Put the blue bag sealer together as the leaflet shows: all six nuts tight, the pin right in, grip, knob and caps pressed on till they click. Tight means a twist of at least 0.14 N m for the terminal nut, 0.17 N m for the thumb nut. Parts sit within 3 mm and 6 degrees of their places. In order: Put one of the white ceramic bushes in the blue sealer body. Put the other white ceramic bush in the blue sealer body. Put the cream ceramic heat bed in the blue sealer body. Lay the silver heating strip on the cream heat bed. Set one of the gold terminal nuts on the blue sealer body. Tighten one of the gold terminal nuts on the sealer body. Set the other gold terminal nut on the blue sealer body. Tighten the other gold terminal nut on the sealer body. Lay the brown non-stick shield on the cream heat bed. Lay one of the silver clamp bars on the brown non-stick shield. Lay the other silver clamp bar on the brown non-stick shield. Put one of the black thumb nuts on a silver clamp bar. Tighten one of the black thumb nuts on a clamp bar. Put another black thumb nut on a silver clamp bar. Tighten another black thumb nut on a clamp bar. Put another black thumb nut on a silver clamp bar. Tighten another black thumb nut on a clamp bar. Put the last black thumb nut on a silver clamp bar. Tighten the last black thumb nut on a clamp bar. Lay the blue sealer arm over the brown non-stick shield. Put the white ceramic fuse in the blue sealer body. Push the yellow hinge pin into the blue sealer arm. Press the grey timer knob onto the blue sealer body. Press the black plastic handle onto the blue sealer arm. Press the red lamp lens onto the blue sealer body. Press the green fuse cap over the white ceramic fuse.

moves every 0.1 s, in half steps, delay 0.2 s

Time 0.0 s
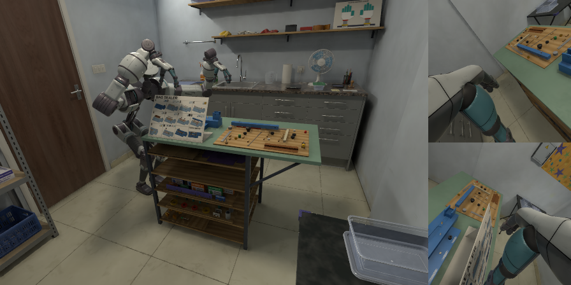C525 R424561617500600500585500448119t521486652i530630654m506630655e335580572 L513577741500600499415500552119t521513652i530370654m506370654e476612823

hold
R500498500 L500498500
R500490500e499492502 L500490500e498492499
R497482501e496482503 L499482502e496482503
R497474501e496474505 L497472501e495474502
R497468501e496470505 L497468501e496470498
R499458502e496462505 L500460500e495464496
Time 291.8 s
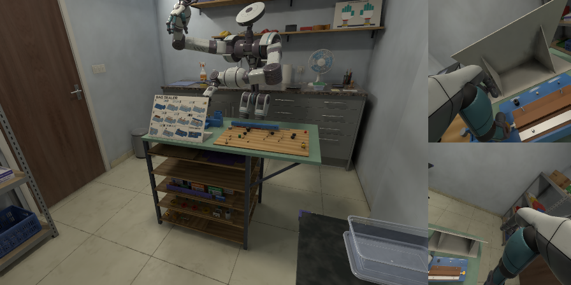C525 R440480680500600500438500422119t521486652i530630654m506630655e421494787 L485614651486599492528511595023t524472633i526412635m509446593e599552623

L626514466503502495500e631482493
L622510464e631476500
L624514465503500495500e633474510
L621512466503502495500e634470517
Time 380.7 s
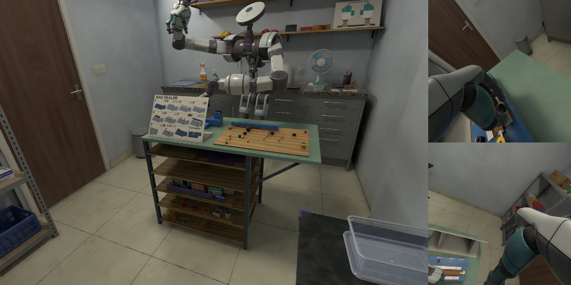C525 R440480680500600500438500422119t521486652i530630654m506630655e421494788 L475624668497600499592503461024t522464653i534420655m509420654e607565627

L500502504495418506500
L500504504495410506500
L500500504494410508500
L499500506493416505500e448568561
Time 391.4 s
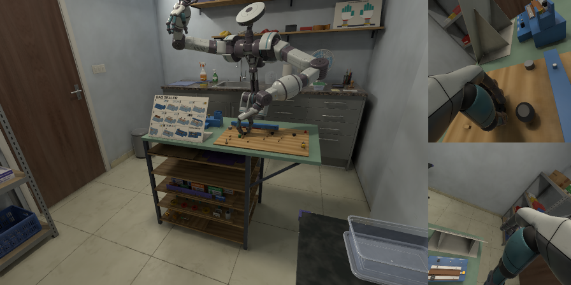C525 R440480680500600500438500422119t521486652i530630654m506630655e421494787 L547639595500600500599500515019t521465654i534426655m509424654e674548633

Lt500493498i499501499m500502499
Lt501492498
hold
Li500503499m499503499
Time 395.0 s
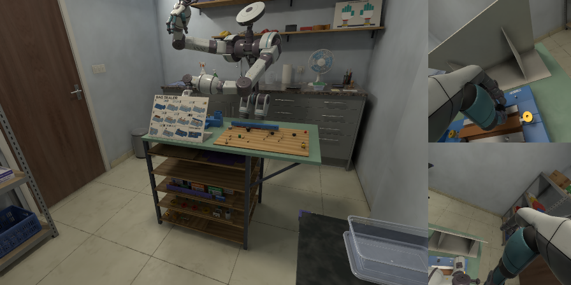C525 R440480680500600500438500422119t521486652i530630654m506630655e421494788 L441622663500600500507500600015t521463653i534429654m509425654e553578660

hold
L500502500
L498502499
L497504501
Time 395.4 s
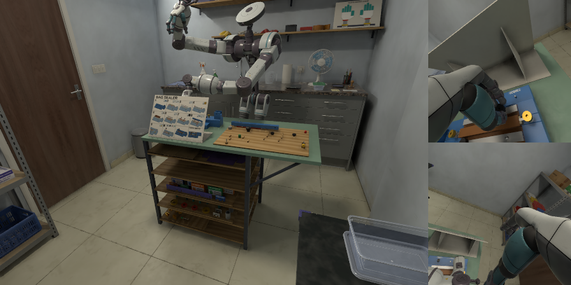C525 R440480680500600500438500422119t521486652i530630654m506630655e421494788 L440622663500600499507500600015t521463653i533428654m509425654e553578660

L497506501
L497510501
L500510500
L500500500t501491498i500504499m500505499
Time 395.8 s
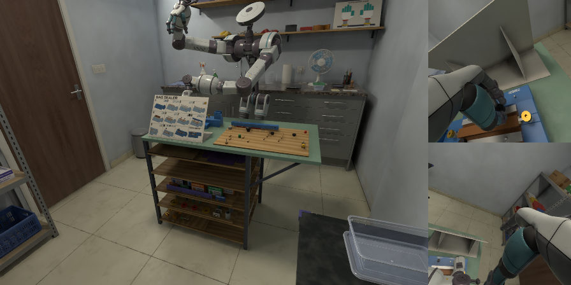C525 R440480680500600500438500422119t521486652i530630654m506630655e421494788 L440623663500600499507500600015t521463653i533429654m509425654e553579661

Lt501490498
hold
hold
hold
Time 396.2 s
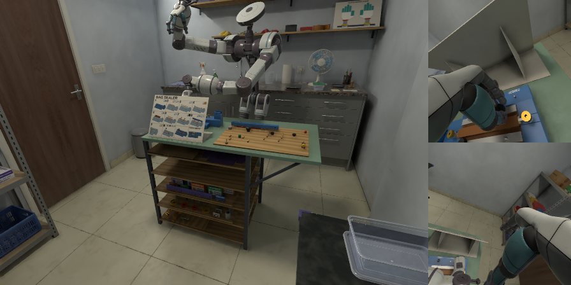C525 R440480680500600500438500422119t521486652i530630654m506630655e421494788 L440623663500600500507500600015t521462653i534429654m509425654e553579661

hold
Lt501489497i499505498m499506497
hold
L500502500
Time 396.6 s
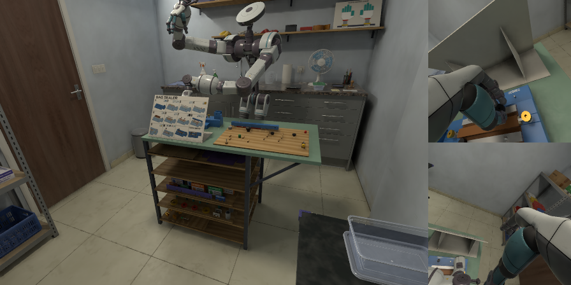C525 R440480680500600500438500422119t521486652i530630654m506630655e421494788 L440623663500600500507500600015t521462653i534429654m509425654e553579661

L502500501t501492498i499502499m500504498
Lm500504499
L500502500i499503499
L499502502
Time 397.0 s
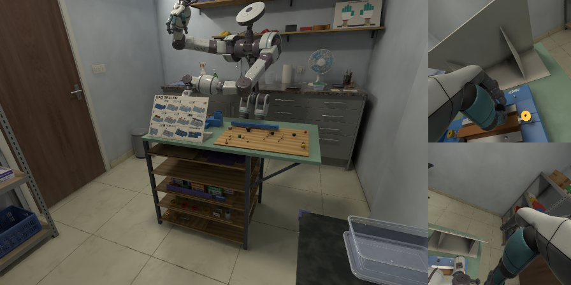C525 R440480680500600500438500422119t521486652i530630654m506630655e421494788 L440623663500600500507500600015t521462653i534429654m509425654e553579661

L499502502
L498502499t501491498i499504499m500505498
Lt501490498i499505499m500506498
L499502497t501489497i499505498
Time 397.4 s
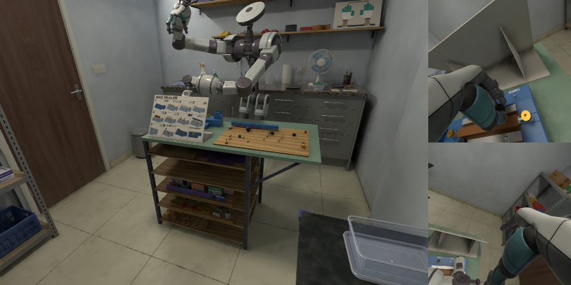C525 R440480680500600500438500422119t521486652i530630654m506630655e421494788 L440623664500600499507501600015t521462653i534429654m509425654e553579661

hold
L501502498
hold
hold
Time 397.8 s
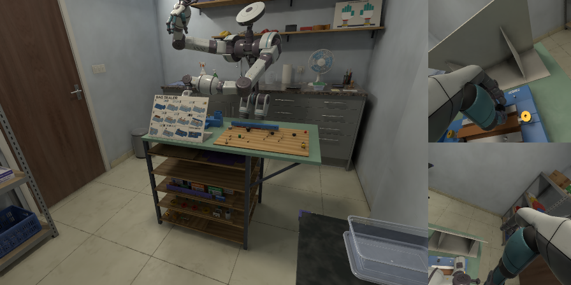C525 R440480680500600500438500422119t521486652i530630654m506630655e421494788 L440623663500600500507500600015t521462653i534429654m509425654e553579661

L502500501
L501502503
Lt501491498i499504499
Lt501493499i499503500m500505498
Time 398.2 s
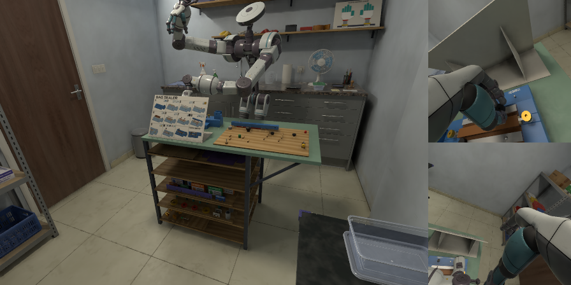C525 R440480680500600500438500422119t521486652i530630654m506630655e421494788 L440623663500600500507500600015t521462653i534429654m509425654e553579661

Lt501491498i499504499
L498502499t501490498m500506498
Lt501488497i499505498m500506497
hold
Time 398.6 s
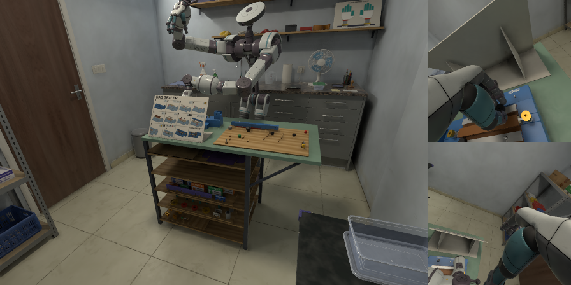C525 R440480680500600500438500422119t521486652i530630654m506630655e421494788 L440623663500600499507501600015t522463653i534429654m509425654e553579661

hold
hold
L501500498
hold
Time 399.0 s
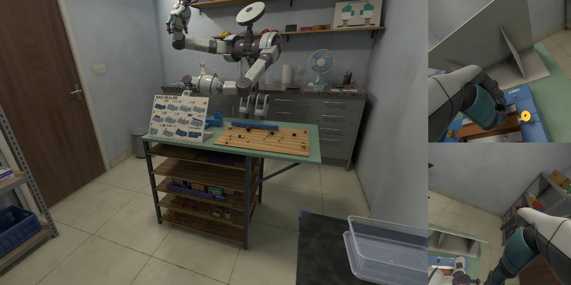C525 R440480680500600500438500422119t521486652i530630654m506630655e421494788 L440623663500600500507500600015t522463653i534429654m509425653e553579661

L502502501t500490498i499503499m499505499
Lt500492498m499504499
L501502503
L499502502t501491498m500505498
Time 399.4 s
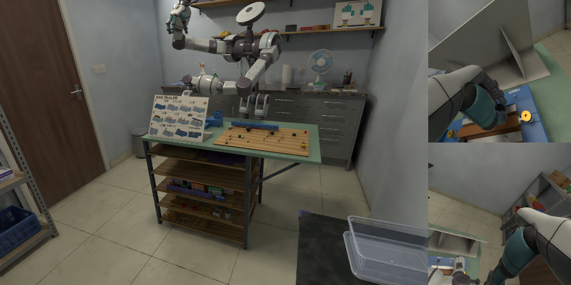C525 R440480680500600500438500422119t521486652i530630654m506630655e421494788 L440623663500600500507500600015t521462653i534429654m509425654e553579661

L497502501t501490498i499504499m500506498
L496502498t501488497i499505498m500506497
hold
L499502497
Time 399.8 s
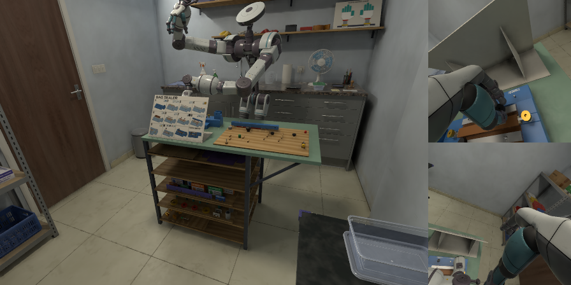C525 R440480680500600500438500422119t521486652i530630654m506630655e421494788 L440623664500600499507501600015t521462653i533429654m509425654e553579661

Li499504499
L502500496
hold
L503502499t500490498m500505499
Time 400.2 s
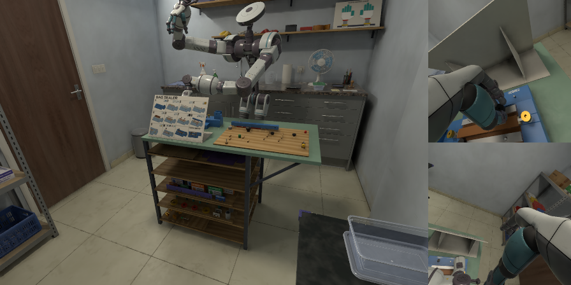C525 R440480680500600500438500422119t521486652i530630654m506630655e421494788 L440623663500600500507500600015t521462653i533429654m509425653e552579661

L501502503t500492498i500503499m500504499
L500502504
L500502504m500505498
L498502504
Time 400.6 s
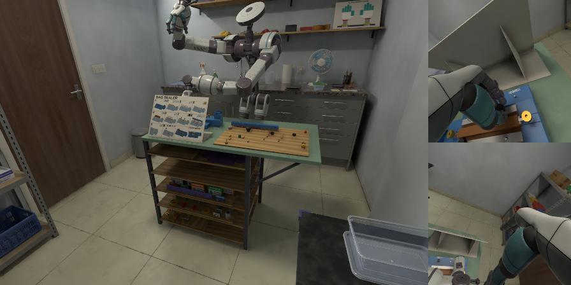C525 R440480680500600500438500422119t521486652i530630654m506630655e421494788 L440623663500600500507500600015t521462653i534429654m509425654e553579661

L499502502t500491498i499504499m500506498
L498502499t500490497i499505498
Lt501489497m500507497
hold
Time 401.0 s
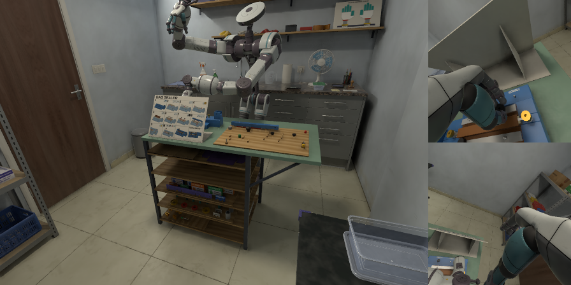C525 R440480680500600500438500422119t521486652i530630654m506630655e421494788 L440623663500600499507501600015t521462653i534429654m509425654e553579661

Lt501493498i499503499m500505498
hold
hold
L500502500
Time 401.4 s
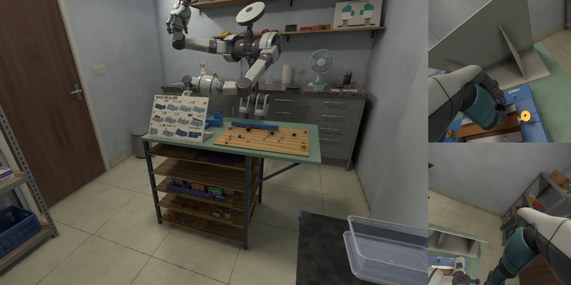C525 R440480680500600500438500422119t521486652i530630654m506630655e421494788 L440623663500600499507501600015t521462653i534429654m509425654e553579661

L500504500
L500506500
L500508500
Lt500491498m499506498
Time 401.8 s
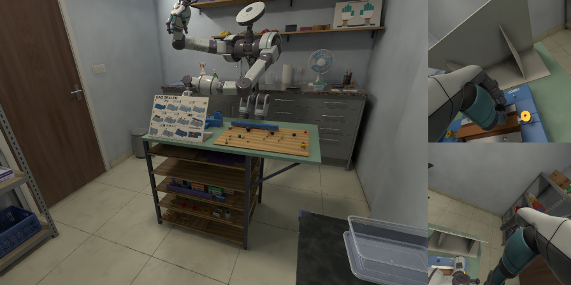C525 R440480680500600500438500422119t521486652i530630654m506630655e421494788 L440624663500600499507501600015t521462653i534429654m509425654e553579661

L500500500
Li499504499
hold
hold
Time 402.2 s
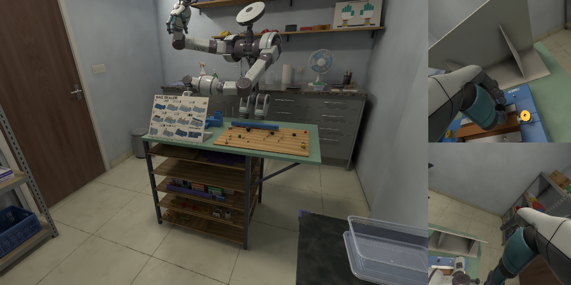C525 R440480680500600500438500422119t521486652i530630654m506630655e421494788 L440624663500600500507500600015t521462653i534429654m509425654e553580661

hold
hold
L500500500500516500500t500492498i499503499m500505498
L502500501500534500500
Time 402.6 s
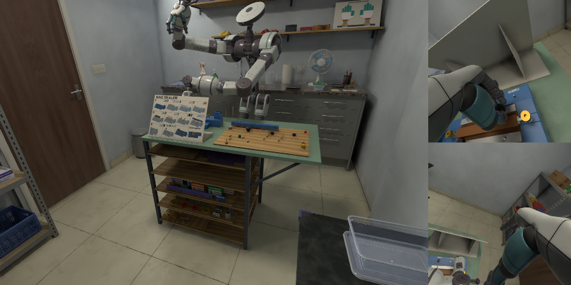C525 R440480680500600500438500422119t521486652i530630654m506630655e421494788 L440624663500600500507500600014t521462653i534429654m509425654e553580661

L503500499500554500500
L502500501500572500500t501491498e558484441
L503500499503586499500t501490498i499504499m500506498
L501500498503594499500t501489497m500506497e573470433
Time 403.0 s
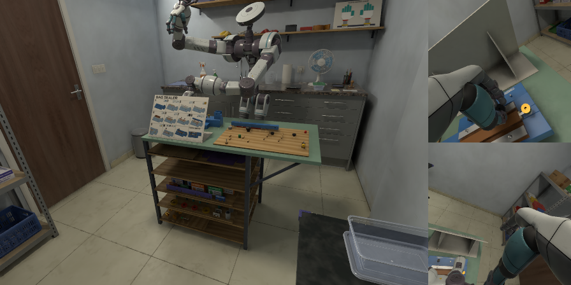C525 R440480680500600500438500422119t521486652i530630654m506630655e421494788 L440624663501600499536501593015t521462653i533429654m509425654e558579656

L501500498504594502500
L501500498504590502500
L501500498504580502500e542466460
L500500496504572502500
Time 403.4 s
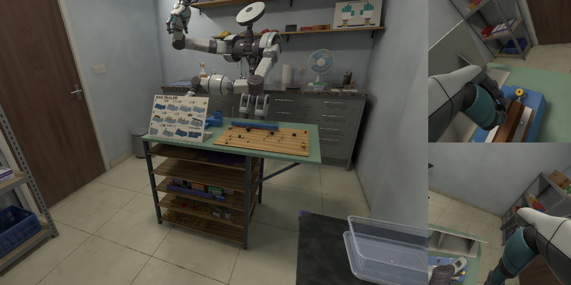C525 R440480680500600500438500422119t521486652i530630654m506630655e421494788 L440624664501600498586500551014t522462653i533429654m509426653e571573643

L500500496504568502500
L499502497504564500500
L499500497504562500500
L498502499504562500500
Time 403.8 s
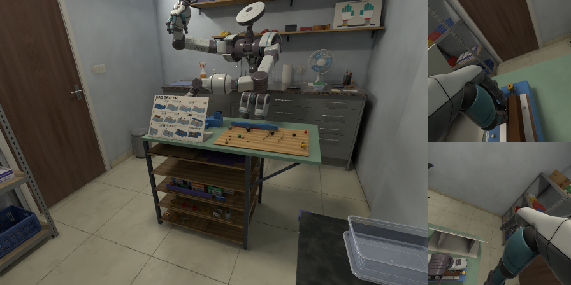C525 R440480680500600500438500422119t521486652i530630654m506630655e421494788 L441624664500600498600500500014t522462653i533429654m509426653e577566636

L498502499502564501500
L498502499503564499500
L498502499503562499500
L498502499503556499500
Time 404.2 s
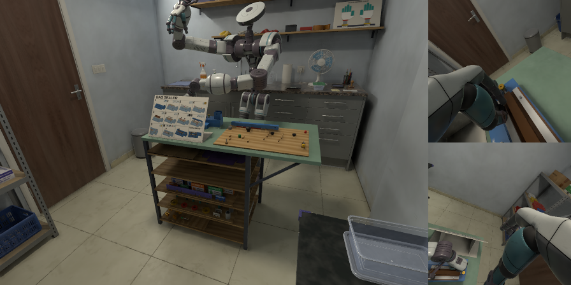C525 R440480680500600500438500422119t521486652i530630654m506630655e421494788 L441624664500600498589500455014t522462653i533429654m509426653e575562635

L500502500503536499500
Lt499488497i499504498m500505498
hold
L497502501500500500500
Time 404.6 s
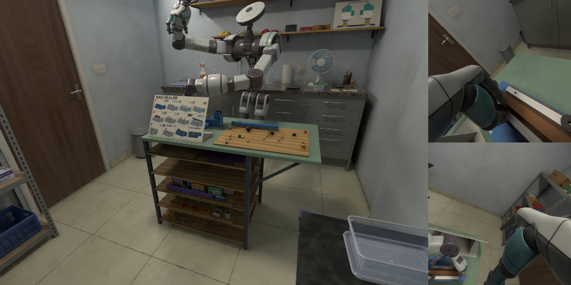C525 R440480680500600500438500422119t521486652i530630654m506630655e421494788 L441624663500600500570500429014t522463653i533429654m509426653e568562639

L497502501500498500500t500491498i500503499m500504499
L498502499500484500500t500497500i500501500m500501500
L500500500500466500500t501500500i500499500m500500499e526494484
L500498500500450500500t501500500m500500499
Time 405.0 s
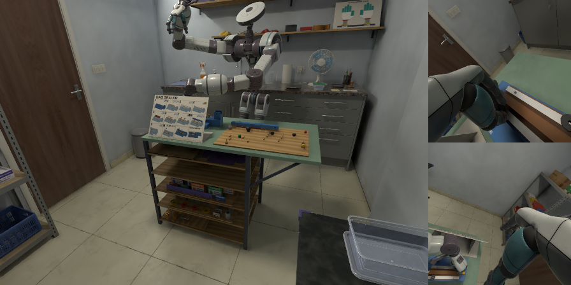C525 R440480680500600500438500422119t521486652i530630654m506630655e421494788 L441623663500600500571500430015t521463653i534430654m509425654e568562639

L501496498499438502500t500501500i500499500m500499500e539506484
L501498498499432502500i500499500m500499500
L500498500499430502500t500503499i500497500m500497500
L500498500499428502500i499496500m500497500
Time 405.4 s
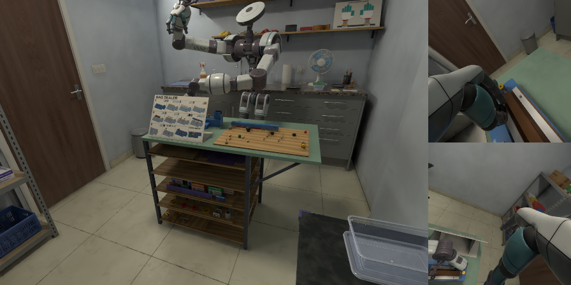C525 R440480680500600500438500422119t521486652i530630654m506630655e421494788 L441623663501600500593499462018t522465654i534428654m509424654e574561636

L499500502499426502500t500501500
L499500502497420501500t500499500i500495500
L499500502497414501500t500498500m500499500
L499500502497408501500i501497500e462542541
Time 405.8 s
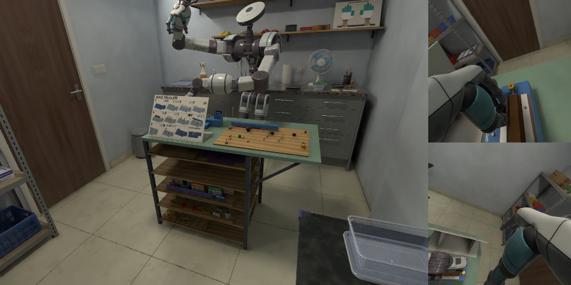C525 R440480680500600500438500422119t521486652i530630654m506630655e421494788 L441623663501600501599499515024t522467653i533424654m509421654e578565636

L498502504496402500500
L498502504496400498500m500499501e427532562
L498504504496400498500
L498502504496408498500
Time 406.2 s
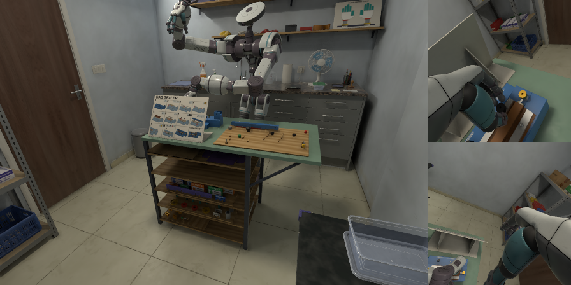C525 R440480680500600500438500422119t521486652i530630654m506630655e421494788 L441624663500600501567499574024t522465653i534420654m509420654e571575644

L498504504495422497500e428514565
L499502502495450496500
L500500500497478496500
hold
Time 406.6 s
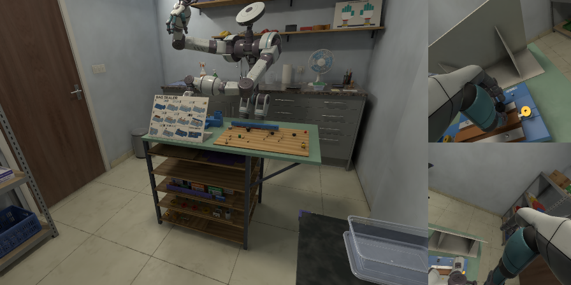C525 R440480680500600500438500422119t521486652i530630654m506630655e421494787 L441624664499600501511500599025t522465653i534420654m509419655e556580658

hold
Li500499500m500502499
Lt500497501i500503501m500505500
Lt500496500m500505500
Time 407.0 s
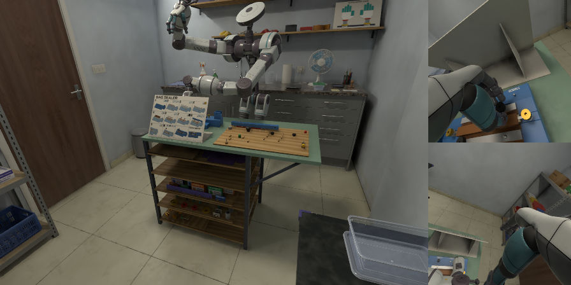C525 R440480680500600500438500422119t521486652i530630654m506630655e421494787 L441624664500600500506500600025t522465653i534420654m509419655e553580661

Lt500495500i500505500m499500500
Lt500495500i500501500
Lm500499499
Lt500498499i499504499m500503499
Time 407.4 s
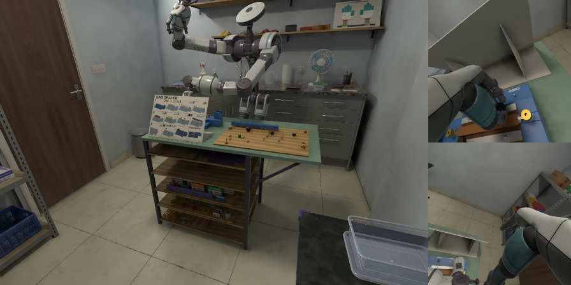C525 R440480680500600500438500422119t521486652i530630654m506630655e421494787 L441624663500600500506500600019t522461653i534423655m509421655e553580661

Lt500494498i499507498m500506499
Lt501489496i498510497m500508498
L500502500500510500500t501488496
L503500499500526500500t501488496i499509497m500507497
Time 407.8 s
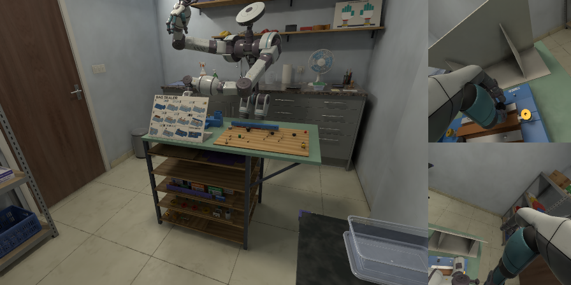C525 R440480680500600500438500422119t521486652i530630654m506630655e421494787 L441624663500600500506500600016t522459653i534423655m509422655e553580661

L504500497500550500500
L503498499502572501500t500489497i499508498m500505498e560482441
L504498497502590501500t500487497
L502498496502600501500i498508498m499506498e580466428
